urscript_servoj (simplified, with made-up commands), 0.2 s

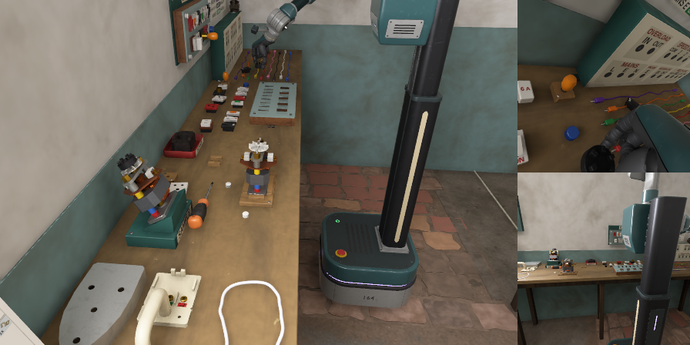R joints 92 63 -118 112 -137 76 -68, 516 -321 912, 1 0 -100, 66 -75 1, 20, tips 15 22 124, 15 70 125, 6 45 63, -10 42 56, -22 42 51. Torso joints 740. Base. Camera 337 1380 1375, 9 -86 -51, -99 -11 0
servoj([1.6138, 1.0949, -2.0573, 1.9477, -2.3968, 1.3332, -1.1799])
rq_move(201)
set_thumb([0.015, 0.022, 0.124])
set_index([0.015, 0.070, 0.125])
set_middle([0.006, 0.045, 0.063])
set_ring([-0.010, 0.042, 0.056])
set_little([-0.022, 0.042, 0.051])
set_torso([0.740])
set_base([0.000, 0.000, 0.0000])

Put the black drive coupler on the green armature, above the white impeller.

servoj([1.6070, 1.0222, -2.0333, 2.0332, -2.4046, 1.3935, -1.1502])
rq_move(241)
set_thumb([0.016, 0.036, 0.121])
set_index([0.017, 0.057, 0.122])
set_ring([-0.011, 0.041, 0.057])
set_little([-0.022, 0.042, 0.050])
set_base([0.000, 0.000, -0.0004])
